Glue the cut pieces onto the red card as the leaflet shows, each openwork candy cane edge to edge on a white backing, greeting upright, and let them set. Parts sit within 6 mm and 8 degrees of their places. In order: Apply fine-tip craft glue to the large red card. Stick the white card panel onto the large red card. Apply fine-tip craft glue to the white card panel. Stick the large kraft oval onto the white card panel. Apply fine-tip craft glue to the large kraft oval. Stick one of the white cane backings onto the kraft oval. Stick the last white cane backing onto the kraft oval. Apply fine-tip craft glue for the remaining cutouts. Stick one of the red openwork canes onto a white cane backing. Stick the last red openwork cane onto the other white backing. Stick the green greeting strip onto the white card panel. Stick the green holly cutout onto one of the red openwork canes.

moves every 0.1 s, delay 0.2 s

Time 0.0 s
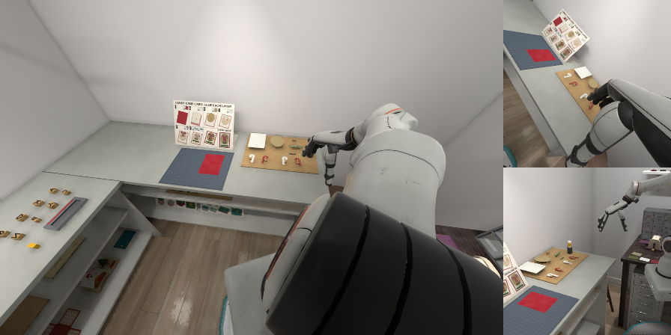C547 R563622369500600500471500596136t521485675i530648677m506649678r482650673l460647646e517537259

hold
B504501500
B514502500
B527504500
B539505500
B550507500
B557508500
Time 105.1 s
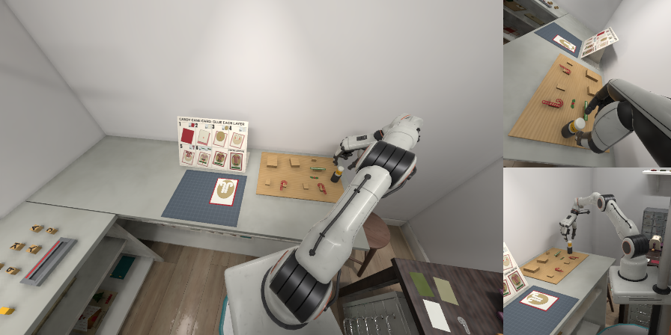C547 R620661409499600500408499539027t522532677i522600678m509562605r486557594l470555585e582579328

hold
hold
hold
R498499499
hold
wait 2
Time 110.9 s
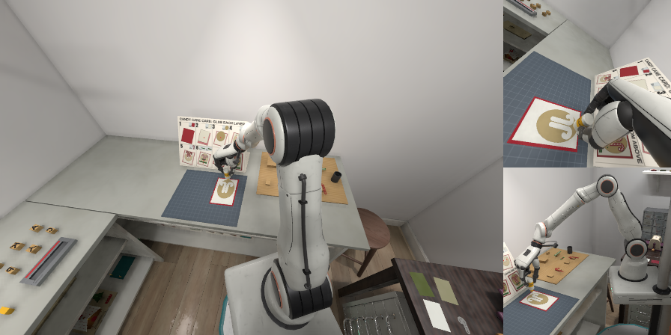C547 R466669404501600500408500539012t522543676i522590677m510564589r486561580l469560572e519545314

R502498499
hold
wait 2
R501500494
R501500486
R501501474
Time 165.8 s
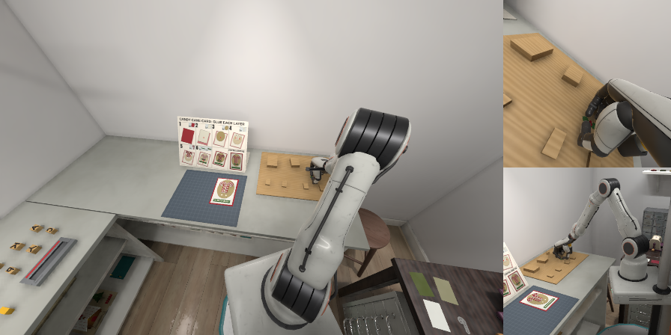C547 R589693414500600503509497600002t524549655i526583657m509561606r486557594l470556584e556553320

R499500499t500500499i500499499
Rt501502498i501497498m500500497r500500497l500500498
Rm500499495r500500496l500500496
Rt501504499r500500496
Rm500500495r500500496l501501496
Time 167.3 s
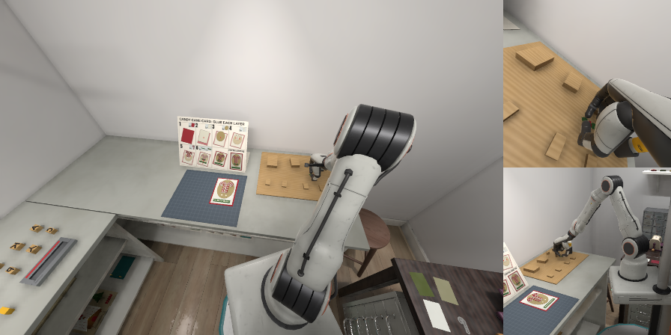C547 R584684413500600503509497600001t524549655i526580657m509563594r486559584l469558576e552549315

R466489493496500501500
R470493494495500501500
R472494494495500501500
R473495494494500501500
R472495494494500501500
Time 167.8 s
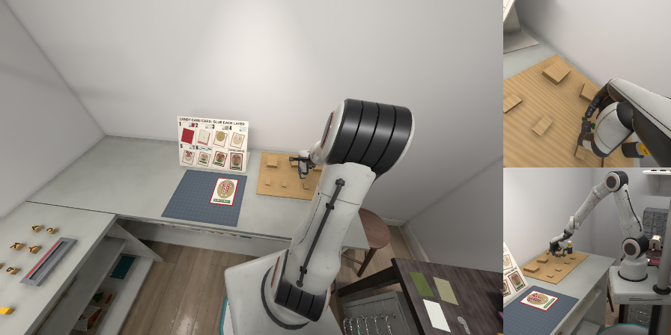C547 R565677409500600496510504599001t524549655i526580657m509563594r486559584l469558576e541542307

R466494494493500501500
R459495492492500501500
R450495490492500501500
R442495488492501502500
R437497487494501501500
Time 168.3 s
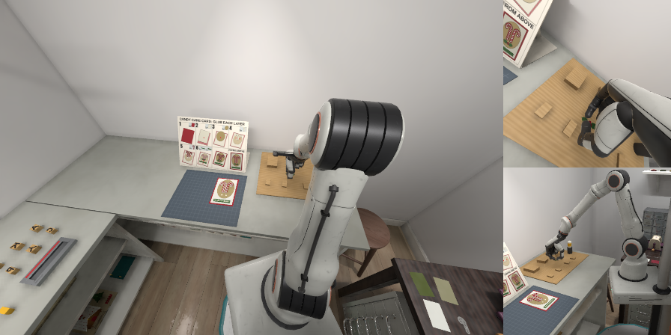C547 R546675405499599484510516598001t524549655i526580657m509563594r486559584l469558576e535540304

R437499486496500501500
R437499485500500501500
R443501485503501501500
R451502487505501501500
R459503488505500501500
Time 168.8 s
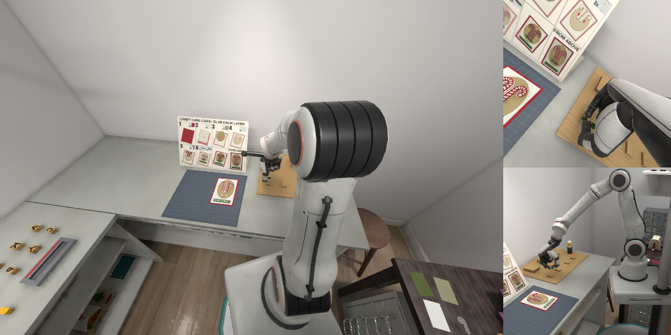C547 R513674397499598479511521597001t524549655i526580657m509563594r486559584l469558576e526539300

R464503489505500501500
R467503490505500501500
R469504491505500500500
R469504491506501500500
R465506490506501500500
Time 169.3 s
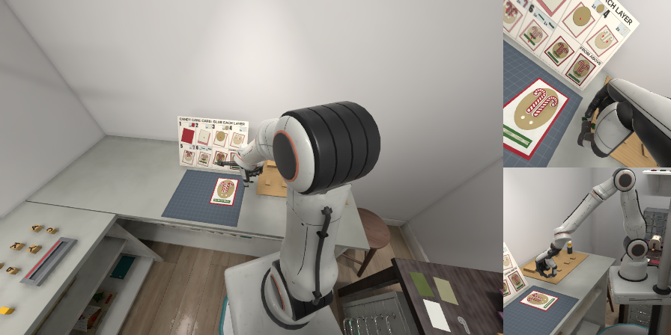C547 R494675393499599488512512599001t524549655i526580657m509563594r486559584l469558576e521538295

R461508489506500500500
R455513487506500500500
R452517487506501500500
R458520489
R469521492502500501500
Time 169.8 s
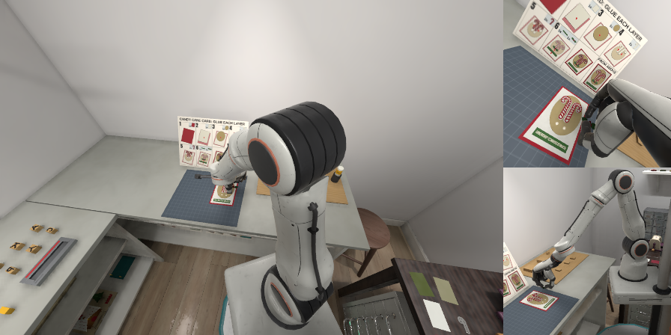C547 R470680387501600501513499599001t524549655i526580657m509563594r486559584l469558576e513539297

R484518496
R494512498
R500506499
hold
hold
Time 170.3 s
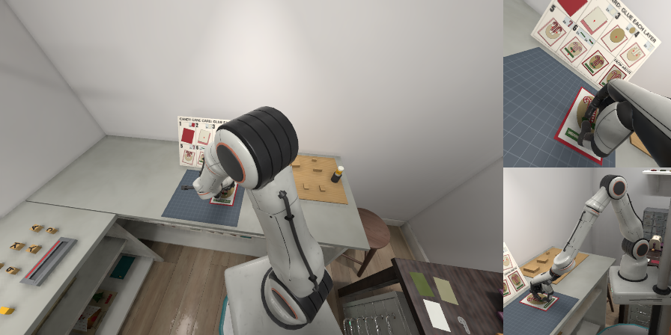C547 R458690385501600504513496599001t524549655i526580657m509563594r486559584l469558576e501544303

hold
hold
R502499500
R503499500
hold
R502499500
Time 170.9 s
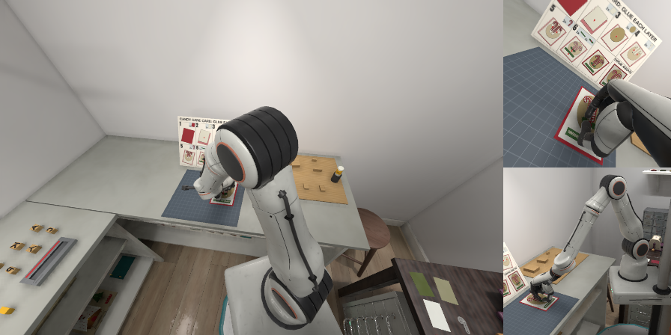C547 R458690385500600504513496599001t524549655i526580657m509563594r486559584l469558576e501544303

hold
hold
R501502500
R502506500500499500500
R502507500
R501505499500500500500
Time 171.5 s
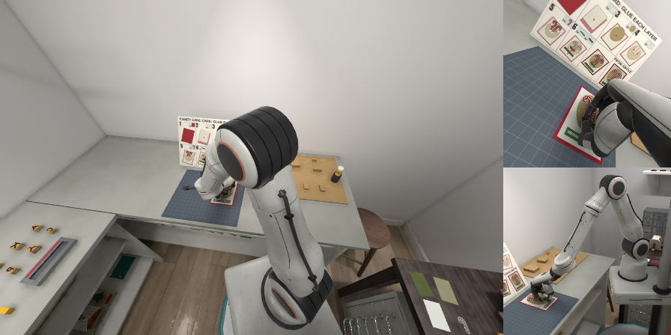C547 R459691385500600504513496599001t524549655i526580657m509563594r486559584l469558576e501544304

hold
R501500499
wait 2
Rt500502499i500498499
Rt499500500i500499500
Rt500499500i500501500
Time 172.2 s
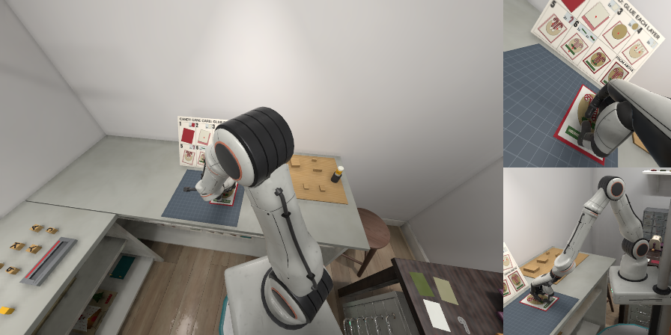C547 R459693385500600504513496599001t524549655i526580657m509563594r486559584l469558576e500545305

Rt500498500i500502500
Rt501497500i500503500
R501499500t500496500i499504500
Ri499506501
Rt500499500i499505501
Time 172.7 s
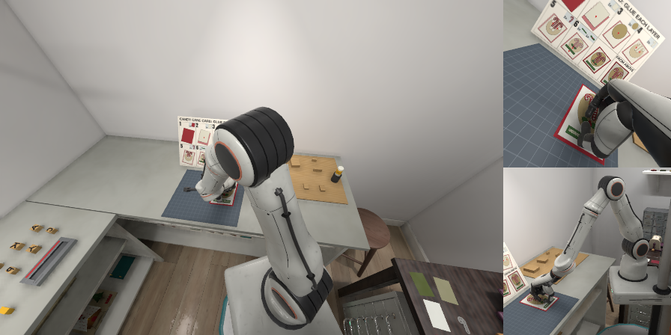C547 R459693385501600504512496599004t524547655i526582657m509563594r486559584l469558576e500545305

Ri499504501
hold
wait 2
R501495500
R500488499
R498477499i500501500m500499503r500499502l500499502
